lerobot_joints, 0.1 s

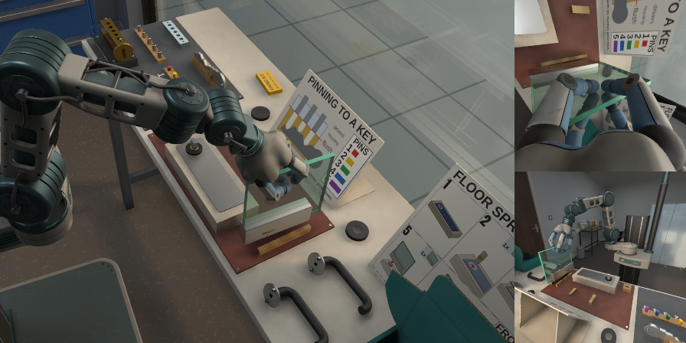R joints 71 -44 8 106 -20 34 31, 583 -283 202, 57 3 -82, 62 -67 40, 12, tips 0 -15 155, 15 0 156, 0 16 156, -16 0 156. Torso joints 589. Base. Camera 192 -873 984, 32 59 -74, 91 -41 7
{"j1.pos": 71.2, "j2.pos": -44.4, "j3.pos": 8.2, "j4.pos": 105.6, "j5.pos": -19.8, "j6.pos": 33.6, "j7.pos": 31.0, "grip.pos": 7, "thumb_x.pos": 0.0, "thumb_y.pos": -15.4, "thumb_z.pos": 155.2, "index_x.pos": 15.3, "index_y.pos": 0.0, "index_z.pos": 156.0, "middle_x.pos": 0.0, "middle_y.pos": 15.7, "middle_z.pos": 155.9, "ring_x.pos": -15.8, "ring_y.pos": 0.0, "ring_z.pos": 156.2, "t1.pos": 589.0, "forward.pos": 0.0, "left.pos": 0.0, "turn_left.pos": 0.0}

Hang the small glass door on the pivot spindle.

{"j1.pos": 67.7, "j2.pos": -46.2, "j3.pos": 1.1, "j4.pos": 107.6, "j5.pos": -11.1, "j6.pos": 36.7, "j7.pos": 38.3, "grip.pos": 0, "thumb_x.pos": 0.0, "thumb_y.pos": 9.6, "thumb_z.pos": 139.2, "index_x.pos": -22.6, "index_y.pos": 0.0, "index_z.pos": 125.1, "middle_x.pos": 0.0, "middle_y.pos": -23.1, "middle_z.pos": 124.7, "ring_x.pos": 23.2, "ring_y.pos": 0.0, "ring_z.pos": 124.0, "t1.pos": 589.5, "forward.pos": 0.0, "left.pos": 0.0, "turn_left.pos": 0.0}
